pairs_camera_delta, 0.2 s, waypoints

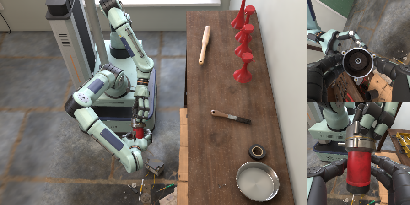R -81 163 1715, 4 -35 94, 100 -2 -5, 46, tips 0 -34 176, 15 35 178, -15 34 177. L -81 86 1718, -13 99 -7, -39 2 92, 60, tips 0 42 176, 15 -41 177, -15 -42 177. Camera 2081, -5 -58 -81

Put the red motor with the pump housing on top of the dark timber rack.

R: position x=+0 y=-1 z=-1 grip=-15 thumb thumb_x=+0 thumb_y=+31 thumb_z=-11 index index_x=+0 index_y=-27 index_z=-8 middle middle_x=+0 middle_y=-23 middle_z=-6 | L: position x=+0 y=-3 z=+0 rotation rx=+0.1 ry=+0.0 rz=+0.0 grip=-15 thumb thumb_x=+0 thumb_y=-32 thumb_z=-9 index index_x=+0 index_y=+26 index_z=-6 middle middle_x=+0 middle_y=+26 middle_z=-6
